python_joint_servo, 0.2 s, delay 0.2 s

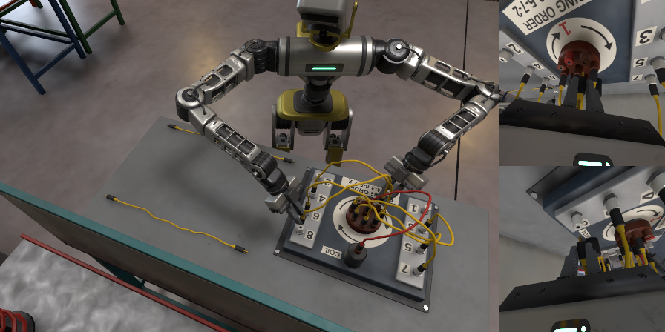R joints 92 41 -105 98 89 -36 1, 530 -69 153, 36 53 -77, -83 56 0, 15. L joints 64 65 -68 116 83 -61 -6, 453 189 164, 33 -44 -84, 81 59 1, 15. Torso joints 447. Base. Camera 985 -141 1033, -59 -9 -80, -7 100 -5
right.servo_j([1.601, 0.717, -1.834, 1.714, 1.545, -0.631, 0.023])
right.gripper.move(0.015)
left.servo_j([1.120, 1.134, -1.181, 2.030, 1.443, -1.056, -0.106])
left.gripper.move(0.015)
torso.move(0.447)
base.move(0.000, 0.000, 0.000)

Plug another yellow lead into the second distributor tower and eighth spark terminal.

right.servo_j([1.548, 0.709, -1.843, 1.690, 1.512, -0.584, 0.015])
right.gripper.move(0.000)
left.servo_j([1.067, 1.139, -1.203, 2.030, 1.384, -0.993, -0.100])
left.gripper.move(0.000)
